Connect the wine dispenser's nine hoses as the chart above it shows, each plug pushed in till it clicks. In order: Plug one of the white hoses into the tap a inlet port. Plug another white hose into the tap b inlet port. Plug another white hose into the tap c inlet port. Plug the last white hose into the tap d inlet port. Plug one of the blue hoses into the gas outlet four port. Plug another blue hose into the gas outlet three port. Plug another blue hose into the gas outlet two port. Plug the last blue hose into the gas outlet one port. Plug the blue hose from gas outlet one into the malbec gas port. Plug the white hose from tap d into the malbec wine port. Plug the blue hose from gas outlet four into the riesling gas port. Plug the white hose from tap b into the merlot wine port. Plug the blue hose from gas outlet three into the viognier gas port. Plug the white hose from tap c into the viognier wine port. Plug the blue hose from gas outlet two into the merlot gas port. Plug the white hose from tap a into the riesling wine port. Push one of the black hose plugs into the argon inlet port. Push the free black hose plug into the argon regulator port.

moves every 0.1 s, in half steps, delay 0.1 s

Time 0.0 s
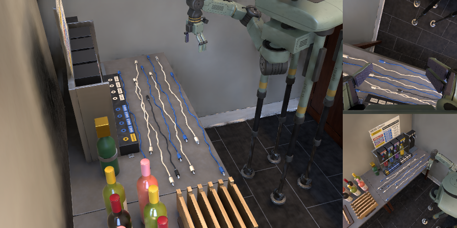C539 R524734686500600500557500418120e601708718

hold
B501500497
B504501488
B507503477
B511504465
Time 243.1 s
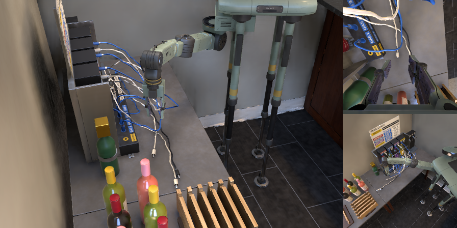C539 R476735547500600496600500491044e508703629

R492538491
R488560486
R487574485
R487582485
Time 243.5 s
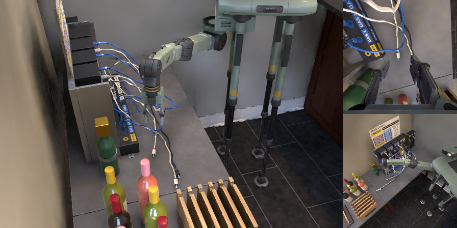C539 R474747545500600496600500491051e506708628

R488588484
R489584485
R491576489
R493560492e488522507
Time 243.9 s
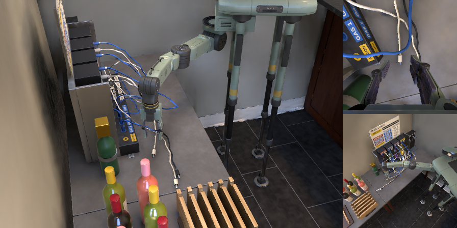C539 R472764542500600496600500491052e503717628

R495544496e488516507
R498520497
R501506497
hold
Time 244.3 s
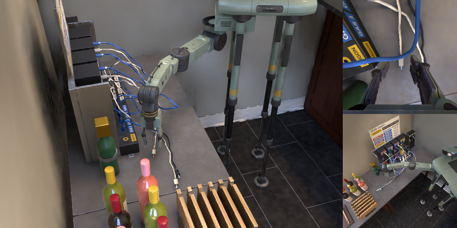C539 R471770541500600496600500491052e503720628

hold
R502510499498498501469
R504522500
R503528501500498500500
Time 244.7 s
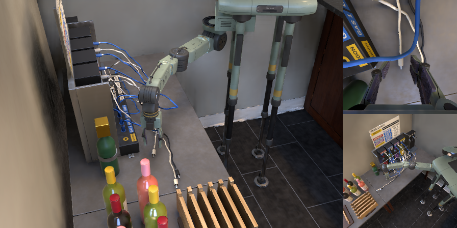C539 R471772541499600495600500492047e500721629

R502530499
R503530498500498500500
R502530499500498500500
R500524500
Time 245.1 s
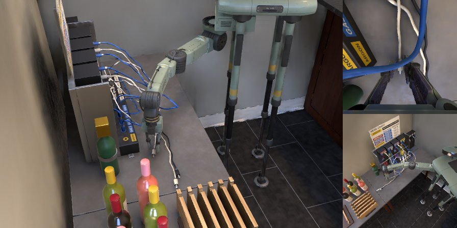C539 R472778541499600496600500493020e499723630

R500520500
R500512500
hold
hold
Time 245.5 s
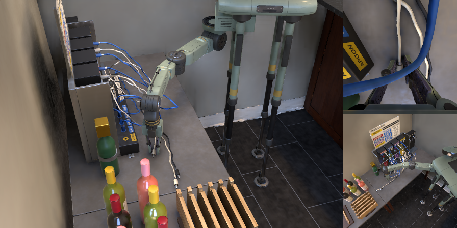C539 R472781541500600496600500493021e498725630

R500500500500500500479
hold
hold
hold
hold
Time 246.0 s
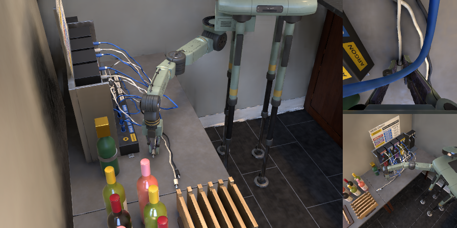C539 R472781541500600496600500493015e498725630

hold
hold
hold
hold
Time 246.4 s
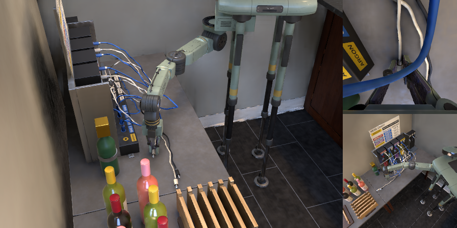C539 R472781541500600496600500493014e498725630

hold
R498476501
R498450505
R499420510499506498500
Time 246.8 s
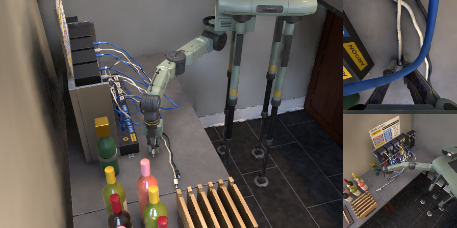C539 R472780541500600496600500493014e499725630

R498406513498514497500e498448513
R499396519495518496500e488442519
R502396524496520498500e483444530
R501398530496520500500
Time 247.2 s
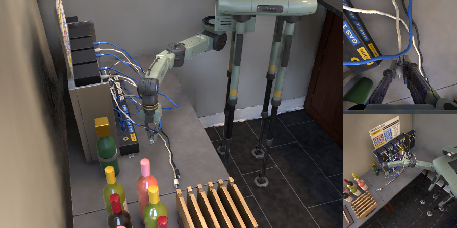C539 R472758544501600493598498483014e496712635

R501394534494518506500
R504400539492518509500
R504400544491518512500
R504406548491518512500e477440564
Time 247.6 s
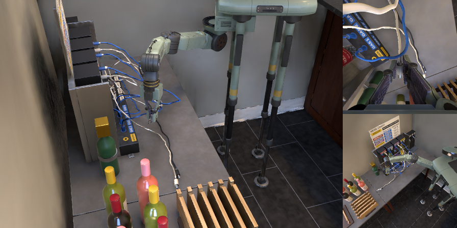C539 R472736552494599487595502469014e488700647

R505408553490518510500
R507406556489518509500e480456562
R504408560490518506500e484464557
R502416564492518502500e488466555
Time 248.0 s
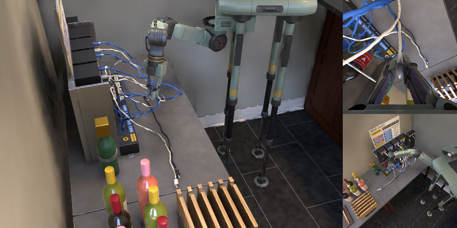C539 R473716563484597481590506456014e484689661

R498418570493518499500e484480553
R493428577493516495500
R486438584492516493500
R478448591493518492500
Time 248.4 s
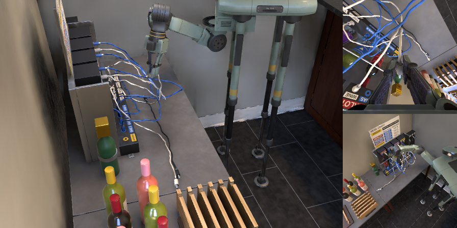C539 R472699579482595476583502445014e480685674

R475458594494518494500
R470470597494516494500e480496590
R465482600493516492500e480504594
R462492600493516492500e482514593
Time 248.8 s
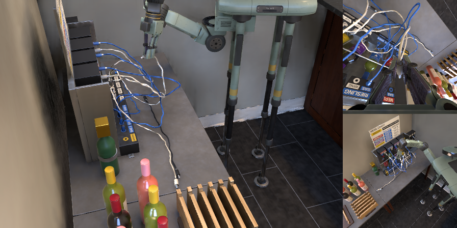C539 R468691597482595473577496436014e477684689

R460500599493518492500e483522592
R456504601493518492500e489522594
R456506601493516492500e499518599
R457506603492516493500e504520597
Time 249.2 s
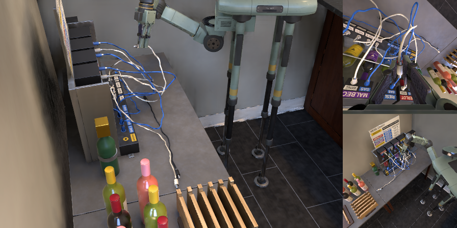C539 R460690618483594470567489427014e473687709

R457504603492518493500e505528589
R458506600493518492500e506532579
R456506601494518494500e511528576
R456508596494516494500e515526572
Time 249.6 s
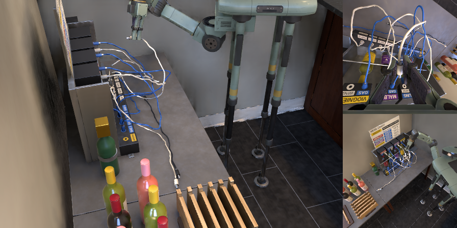C539 R450692643483592465555480419014e475695733

R450508595494516490500e527512572
R442514584496518481500e522504547
R431518569499518473500e506504515
R421526536503518469500
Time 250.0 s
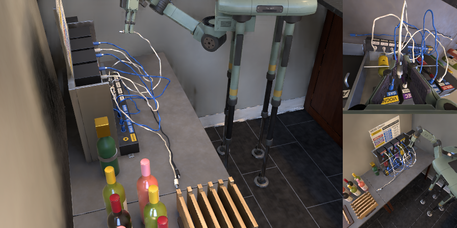C539 R440693660486592464544473415014e479697743

R413532505504516470500
R410530482503514477500
R408522476503510485500
R427512477
